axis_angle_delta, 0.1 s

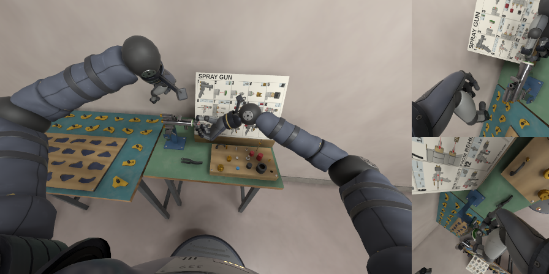R 531 110 1018, 0 100 7, 9 7 -99, 6, tips 18 31 107, 18 59 108, 7 44 65, -9 41 58, -21 40 52. L 548 226 1122, 18 50 -85, -94 33 0, 18, tips 17 -24 106, 17 -70 107, 6 -43 75, -10 -40 66, -22 -39 60. Base. Camera 127 9 1394, 67 8 -74, 12 -99 0

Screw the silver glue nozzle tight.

right position: 0.1 0.0 0.0; rotation: 0.01 1.00 0.08 27.9; gripper: 0.0; thumb: 0.0 0.7 -0.4; index: 0.1 -0.8 -0.4; middle: 0.0 0.0 -0.2; ring: -0.1 0.1 -0.1; little: 0.0 0.0 -0.1
left position: 0.1 0.0 0.0; rotation: -0.22 0.97 -0.10 0.1; gripper: 1.7; thumb: 0.0 0.0 0.0; index: 0.0 0.0 0.0; middle: 0.0 0.0 0.0; ring: 0.0 0.0 0.0; little: 0.0 0.0 0.0
base: 0.0 0.0 0.0
